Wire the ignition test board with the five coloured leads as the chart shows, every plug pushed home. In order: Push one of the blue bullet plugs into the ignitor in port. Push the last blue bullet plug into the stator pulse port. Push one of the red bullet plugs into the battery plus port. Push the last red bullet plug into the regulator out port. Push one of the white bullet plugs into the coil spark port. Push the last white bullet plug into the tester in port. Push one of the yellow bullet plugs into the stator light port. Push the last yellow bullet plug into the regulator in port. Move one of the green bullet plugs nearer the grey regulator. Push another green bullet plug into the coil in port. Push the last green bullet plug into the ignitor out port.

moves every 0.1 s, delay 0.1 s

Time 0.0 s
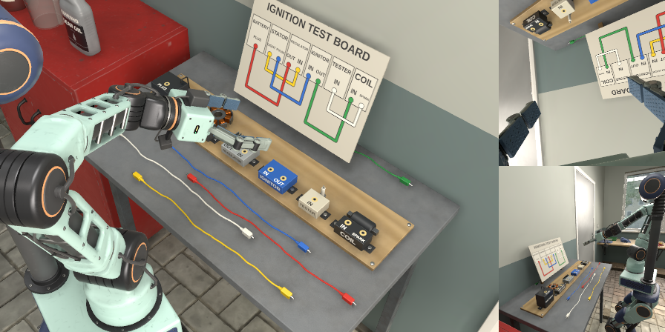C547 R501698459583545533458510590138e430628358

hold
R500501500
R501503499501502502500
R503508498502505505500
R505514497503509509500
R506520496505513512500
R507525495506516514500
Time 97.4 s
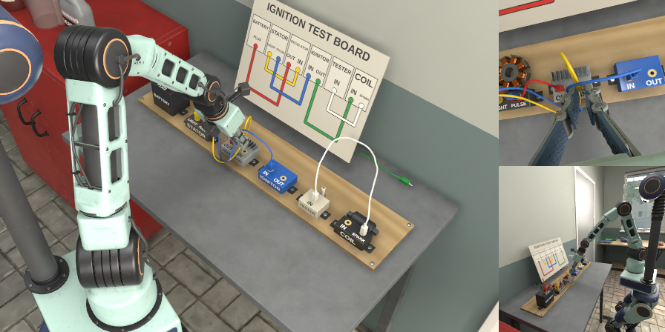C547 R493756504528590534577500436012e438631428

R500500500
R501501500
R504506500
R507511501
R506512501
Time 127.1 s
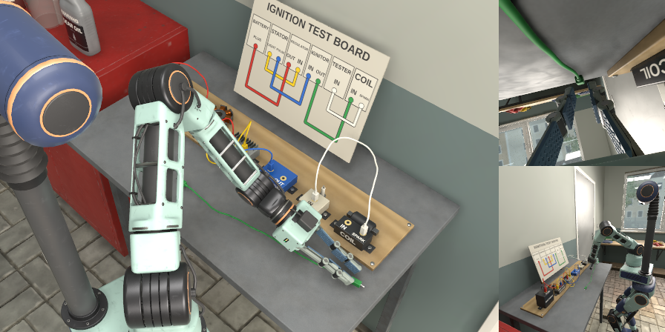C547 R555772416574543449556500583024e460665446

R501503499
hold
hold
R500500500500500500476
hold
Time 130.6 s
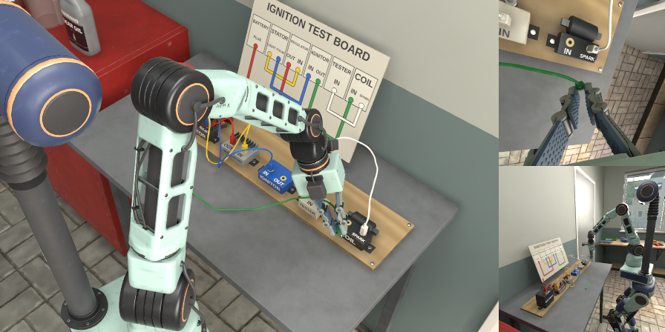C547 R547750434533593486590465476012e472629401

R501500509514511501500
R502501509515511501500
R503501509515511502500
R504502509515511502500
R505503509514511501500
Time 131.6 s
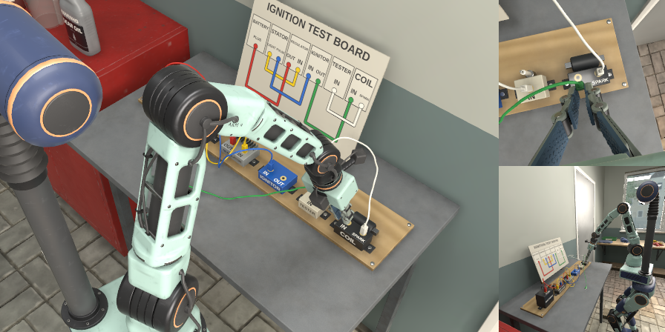C547 R552754444531592523570494429012e478628394

R506503503508506500500
R502501501503502500500
hold
hold
R498507502
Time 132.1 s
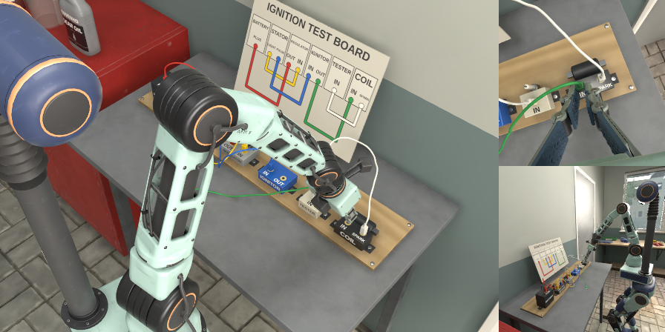C547 R554755445532590528566500425012e480628392

R497513504500500499500
R499513504
R500509502
R501505501
R501504501
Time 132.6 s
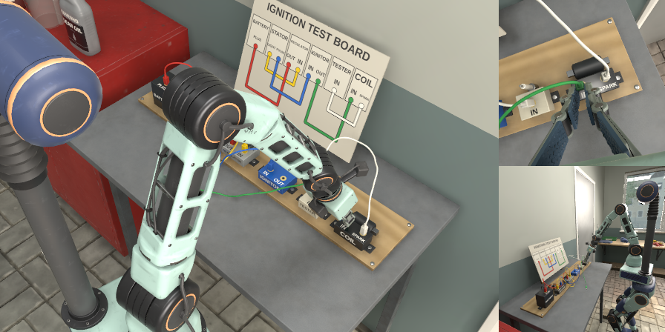C547 R553760446533590528566499425012e484630395

R501505501
R500506500
R499508499
R499511499
R499513499
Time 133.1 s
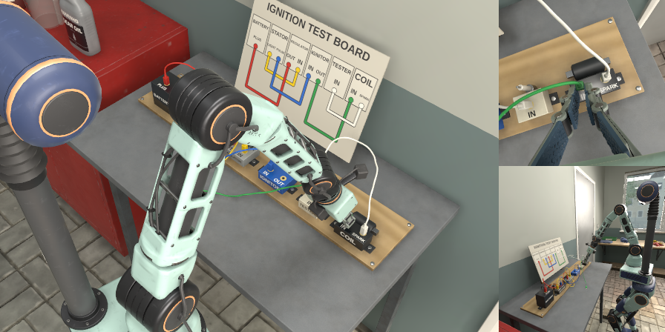C547 R554762446534589529566499425012e486630395

R499514499
R499511499
hold
R499506500
R499502500
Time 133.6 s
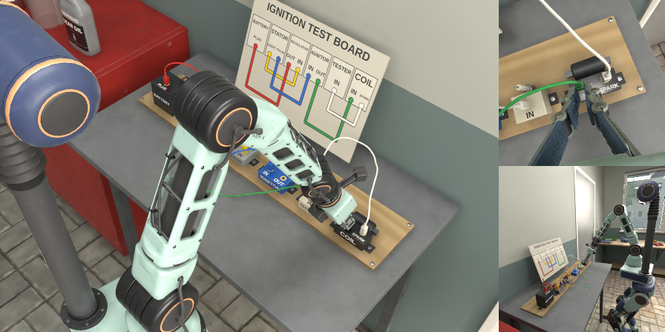C547 R554763447534589529566500425012e487631395

R499500500
R499498500
hold
hold
R499498499500500500512
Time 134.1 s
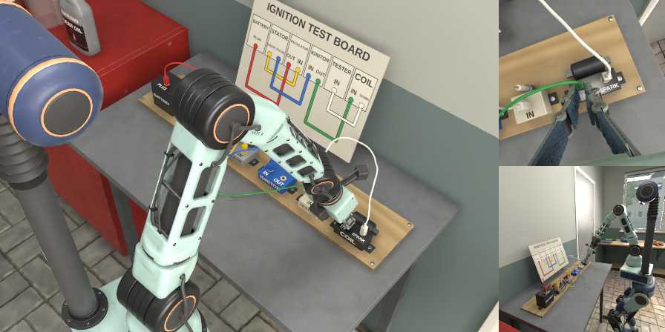C547 R554763447533590528566499425012e486631396

hold
hold
hold
R499499500
R494491496
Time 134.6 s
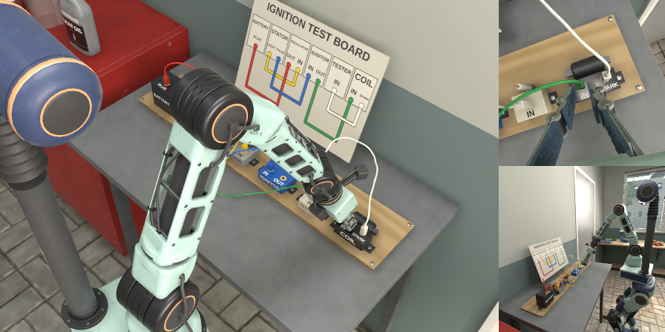C547 R554762446533590528566499425024e486630396

R489482491501500501500
R485477487501503505500
R484479485500506509500
R484482487500508513500
R484484489500510515500
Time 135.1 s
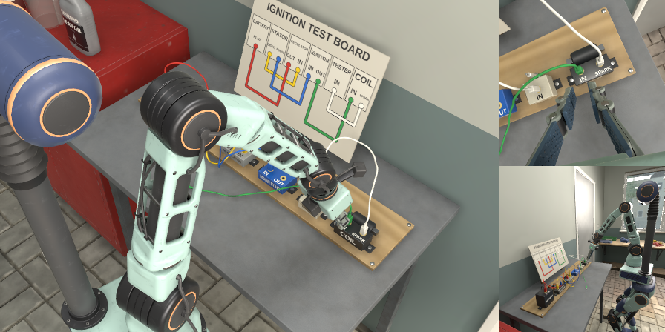C547 R546752440525593527560507420024e476626387

R483487493499511516500
R480490498499510516500
R477494504500510516500
R475496509500510516500e501501508
R472498513500510517500e502502512
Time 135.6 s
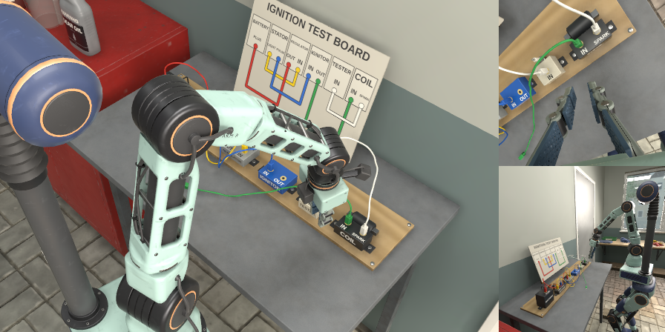C547 R535747440502597524538522410024e474625386

R473499515500510516500
R474500515500510516500
R475501515500510516500
R475501515501510516500
R475501514501510515500
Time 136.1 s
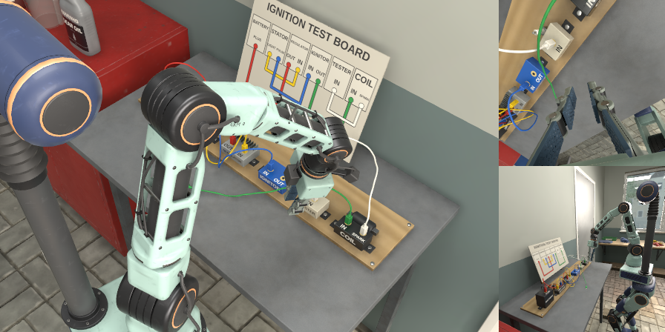C547 R521747448478594526513529405024e477627392

R474501515500510516500
R474501515500510516500
R475501515501510516500
R475501514501510515500
R475502514500510515500
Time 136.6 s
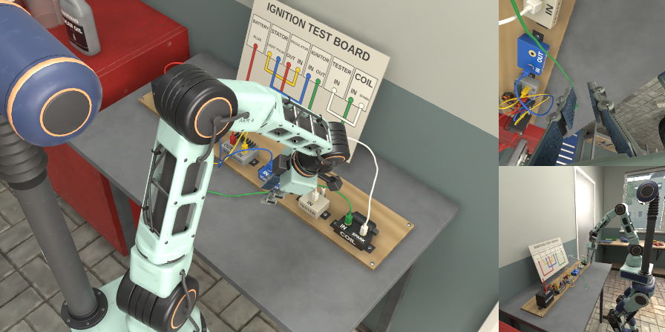C547 R507747456458585533486529405024e481630398

R475502514500510516500
R475503513501511516500
R475505513501511516500
R476508512500510515500
R477511511500510515500
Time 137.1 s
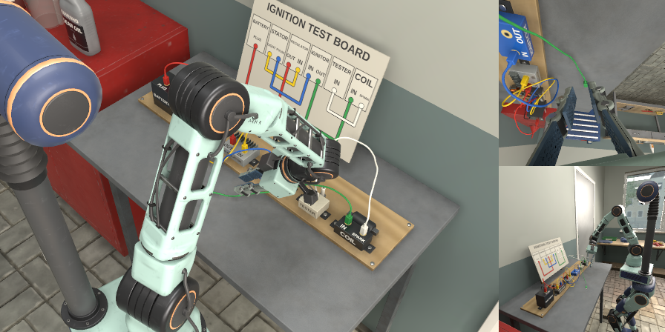C547 R495749463444571542462523410024e484632402

R479513509501510516500
R481515508501510516500e516516520
R483518507500510515500e518519522
R483521505500510515500e521522521
R487520503500509513500e522523519
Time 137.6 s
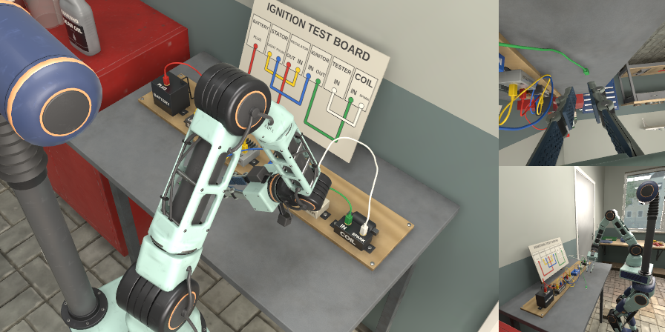C547 R483758468434552555440507420024e495642414

R489519502500508512500e520522516
R495511502500505506500
R498504500500502502500
hold
hold
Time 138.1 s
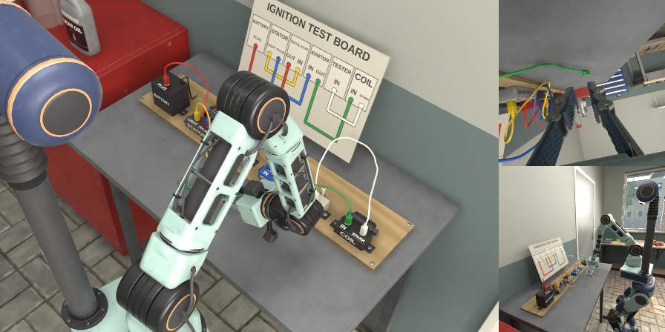C547 R480763469433544560433500426024e501649418

R491503508500496500500
R480506516500492500500
R469510524500488500500
R464512527500487500500
R466513526500488500500
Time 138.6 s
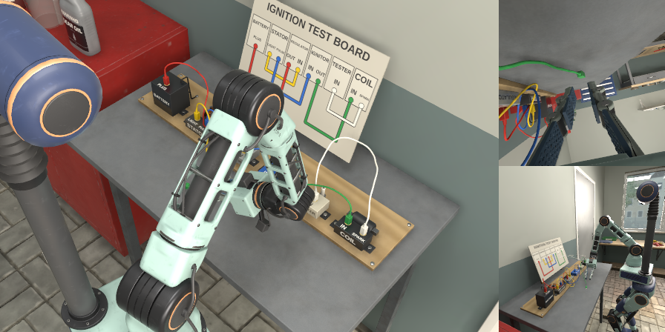C547 R469767478424544548446500416024e498653426

R472513521500490499500
R481513513500495500500e492513517
R488513507500498500500
R495509503
R499504501
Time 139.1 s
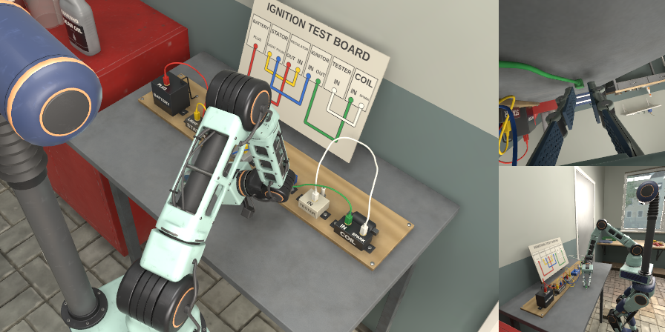C547 R459773485420544540455500411024e495659434

hold
hold
R500500499500501500476
hold
R500500500
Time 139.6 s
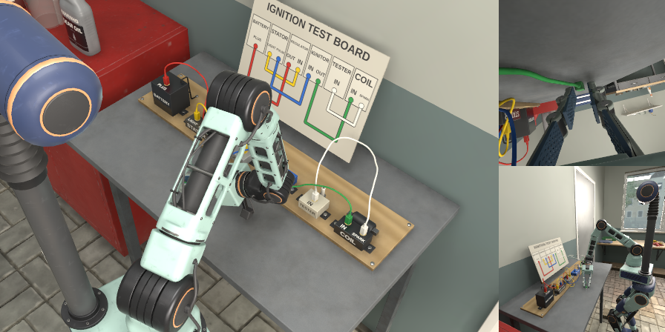C547 R459774484420544541454500411015e495660434

hold
hold
hold
hold
hold
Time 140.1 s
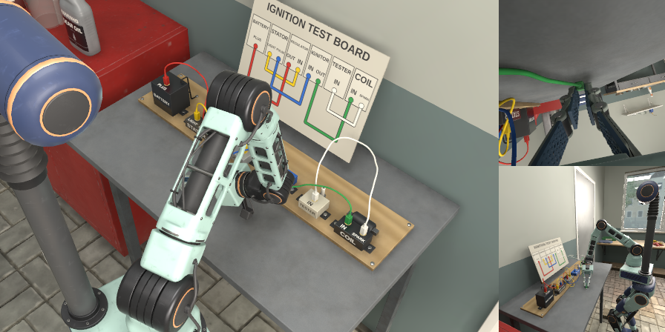C547 R459774485420544541454500411012e495660434

R502490500501499498500
R503480500501497496500
R507476498501494491500
R511477498502492487500
R513478497503491485500
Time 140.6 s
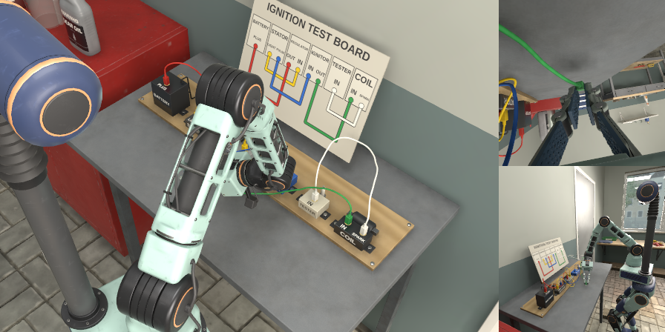C547 R462764484423553536461507408012e489650427

R514481496503490484500
R516484496503490484500
R517487496502491485500
R519489495502491485500
R520491495502491485500
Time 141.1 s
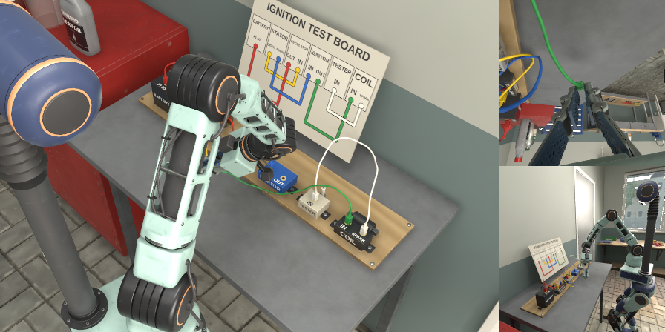C547 R471756481436572527482520404012e480639418

R522493495503491484500
R522493494503490484500
R521494493502490484500
R523495494502491484500
R522494494503491485500
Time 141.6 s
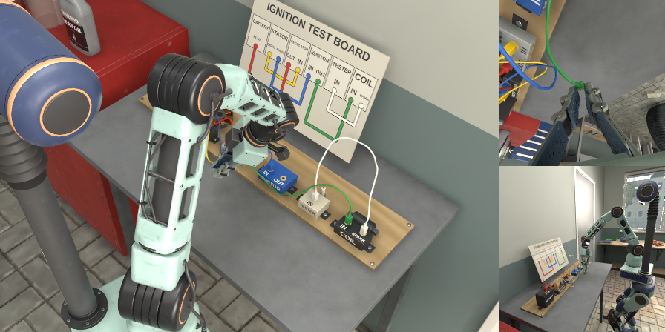C547 R483753478456587521507527404012e475634410

R523494493503491484500
R522495493502491484500
R522495493502491484500
R522496494502491484500
R522496494503491484500
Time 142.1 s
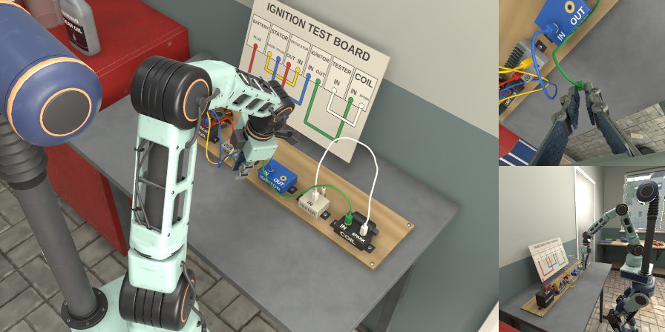C547 R494751474477595520529527408012e471630404

R521497496503491484500
R520499497502491484500
R520500500502491484500
R519502502502491484500
R519503505503491484500
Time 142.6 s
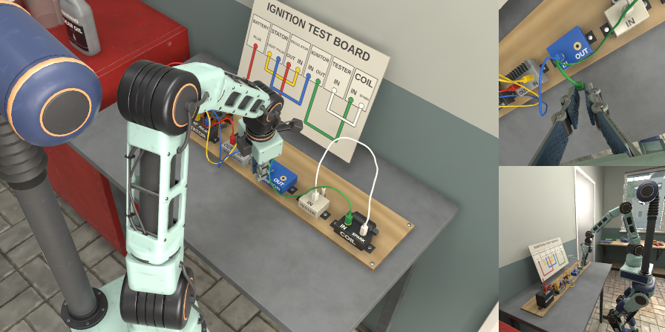C547 R505750473502597523551519416012e468628399

R518505507503491484500
R517507509503491484500
R516508511503491484500
R515508512502492485500
R512508511502493487500
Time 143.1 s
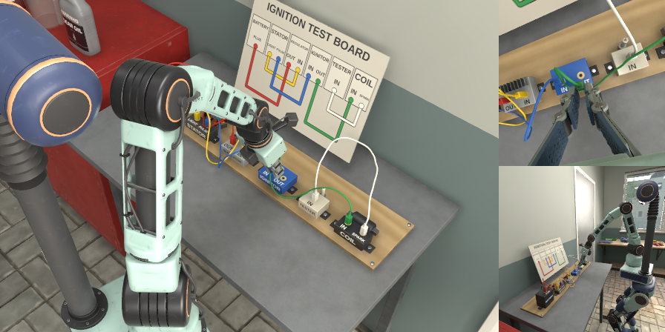C547 R515753478525592530569505427012e465628401

R506505507501496492500
hold
hold
hold
R500505500500500501500
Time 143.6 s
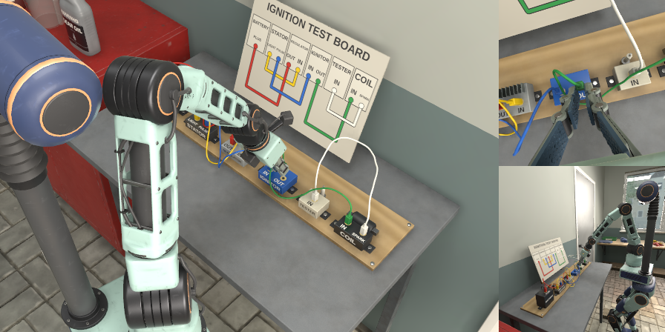C547 R517755480532589533572499431012e461630406

R501510501
R501512501500500501500
R501511502
R501509501
R501507502
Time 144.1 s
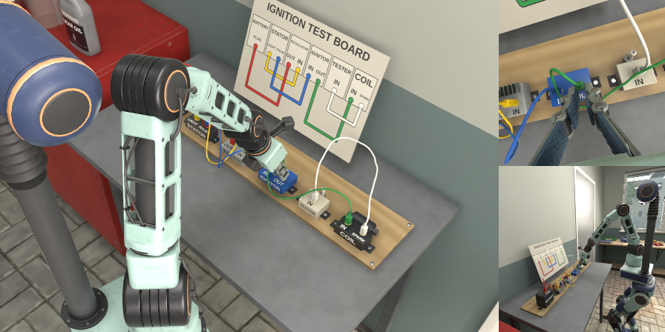C547 R518760481531589533572500431012e463632410

R501505501
R501504501
R501505501
R500506499
R501509499
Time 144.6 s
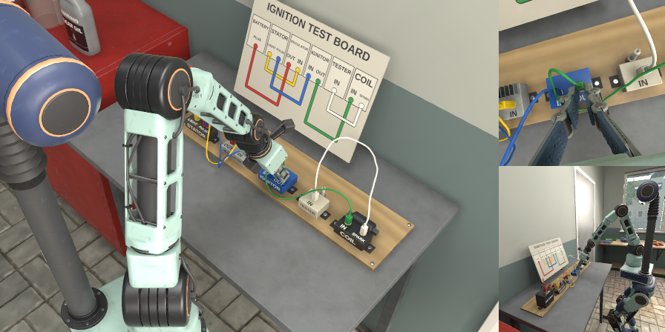C547 R518762481531589533572501431012e464633412

R501512499
R501514499499500501500
R501515499
hold
R501511499
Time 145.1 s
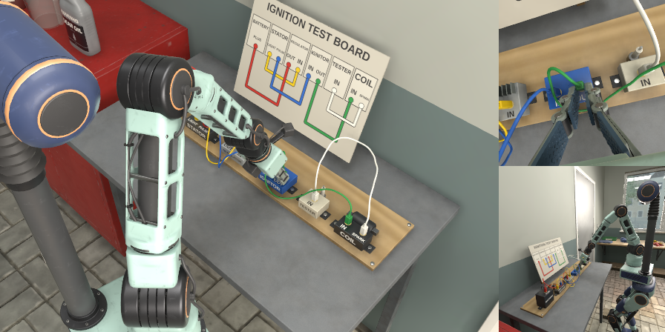C547 R518764481531588535573501431012e465634413

R501507499
R501503499
R501501499
R501499499
hold
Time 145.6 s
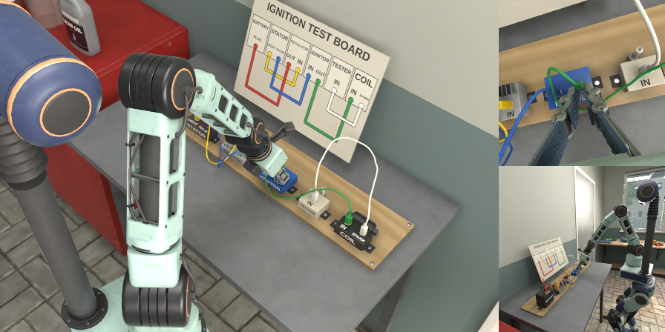C547 R518764481530589533573501431012e465634412

R501499499
hold
hold
R501499499500500500512
hold
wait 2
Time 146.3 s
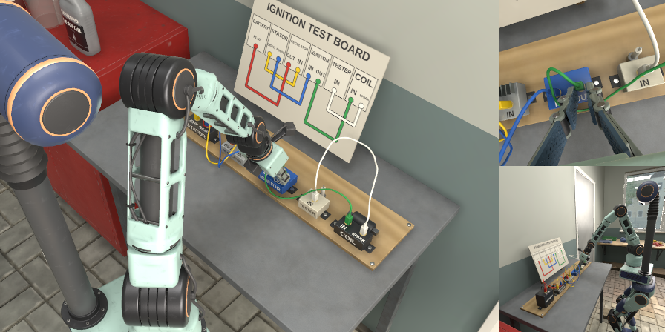C547 R518764481530589533573501431024e465633412

hold
hold
Re503500499
Re506499498
Re507499497
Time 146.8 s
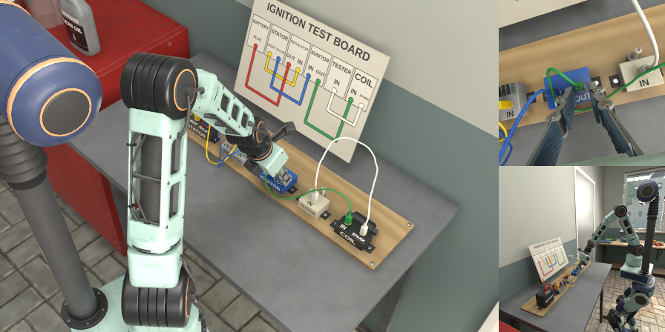C547 R518764481530589533573501431024e466633412

R498498498e506498494
R494491494e500494487
R490481490499500501500
R486471485496497503500
R485465482493495504500
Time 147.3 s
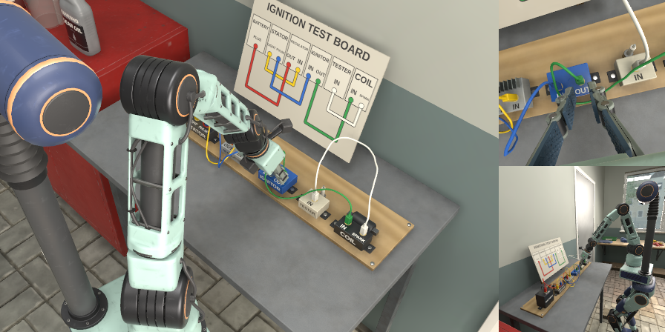C547 R515758478529590532573501432024e467631406

R485462480491493506500
R483462478489492508500
R485464474488491508500
R486468471488491508500
R488472470489492508500
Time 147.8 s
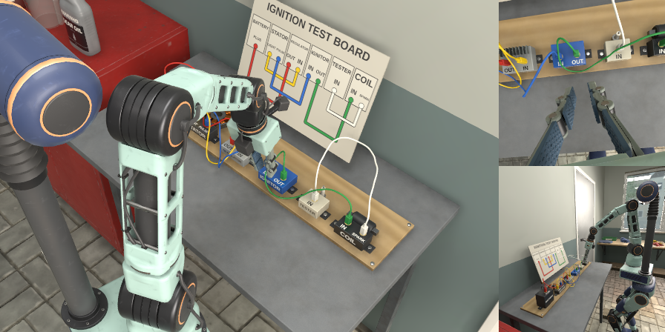C547 R506737464514598517583498444024e466624383

R489475471490493507540
R492482477492494506540
R495488485495496504540
R498495493497498502540
R499499498499500501539
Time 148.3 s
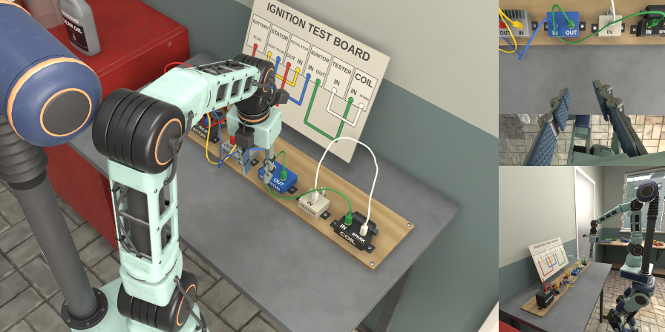C547 R503727454504600507588500452055e464623377

hold
hold
hold
hold
hold
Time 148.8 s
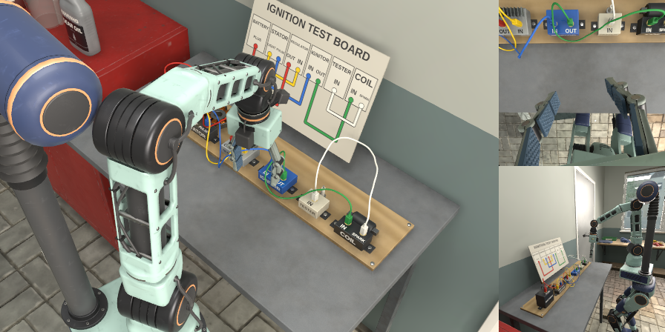C547 R503728454504600507587500451080e464623377

hold
hold
hold
hold
hold
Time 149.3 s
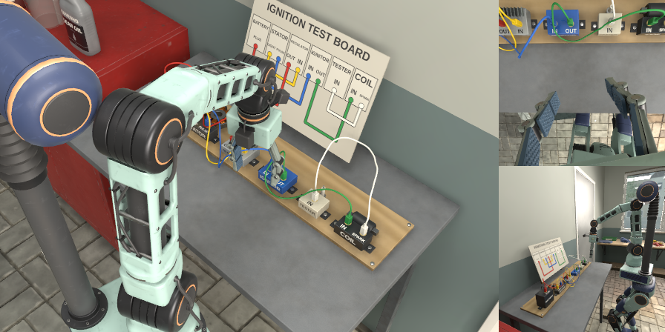C547 R503728454504600507587500451080e464623377

done
